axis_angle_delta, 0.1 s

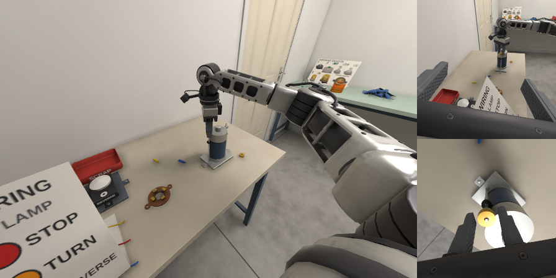R 523 -270 176, 0 0 -100, 92 -39 0, 34. L 331 315 444, 46 -87 -18, -87 -40 -29, 110. Base. Head -29 36. Camera 117 -42 476, 71 -39 -59, -49 -87 0

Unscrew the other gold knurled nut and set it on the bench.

right position: 0.0 0.0 0.0; rotation: 0.00 0.00 -1.00 30.3
left position: 0.0 0.0 0.0
base: 0.0 0.0 0.0
